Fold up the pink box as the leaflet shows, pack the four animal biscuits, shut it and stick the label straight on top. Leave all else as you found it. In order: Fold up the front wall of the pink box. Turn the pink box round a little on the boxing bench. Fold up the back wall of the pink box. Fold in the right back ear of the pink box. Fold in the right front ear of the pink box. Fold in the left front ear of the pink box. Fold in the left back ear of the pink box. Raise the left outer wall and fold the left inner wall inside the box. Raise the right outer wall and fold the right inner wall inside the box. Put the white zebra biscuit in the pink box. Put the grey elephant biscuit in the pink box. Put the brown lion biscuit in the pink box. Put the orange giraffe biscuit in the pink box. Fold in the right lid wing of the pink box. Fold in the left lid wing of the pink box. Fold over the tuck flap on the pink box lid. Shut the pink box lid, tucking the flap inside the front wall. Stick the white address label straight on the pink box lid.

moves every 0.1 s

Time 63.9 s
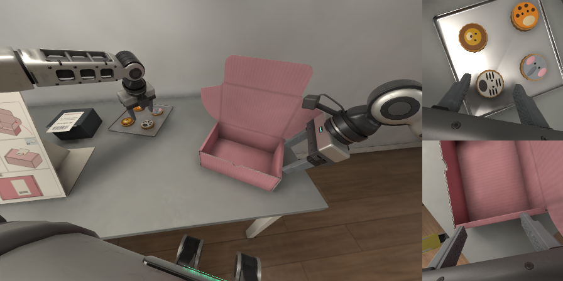C548 R552581306461591516538500593084e622540245 L428590366475594523567500574065e397521299 E515548

hold
hold
hold
R501499500 L500499500
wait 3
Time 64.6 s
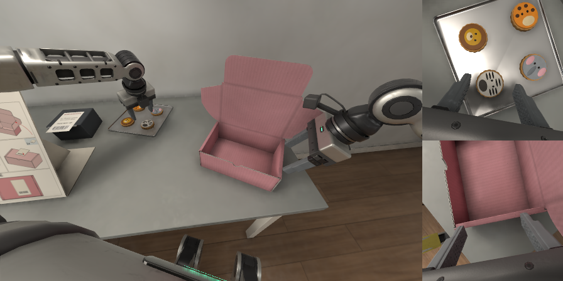C548 R552580306461591516538500593084e622540245 L428589366475594523567500574065e397521299 E515548

L502522500
L503541499
L502536499
L501516500
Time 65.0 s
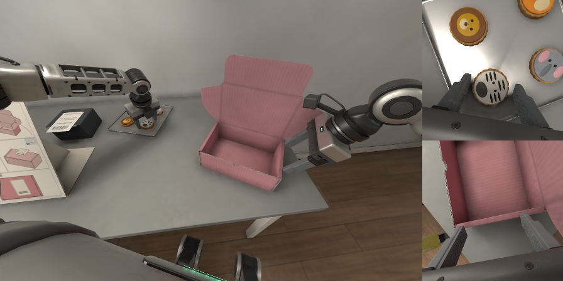C548 R552580306461591516538500593084e622540245 L428602366475594522567500574065e399525301 E515548

L501504500
L500502500
hold
L500500500500500500497
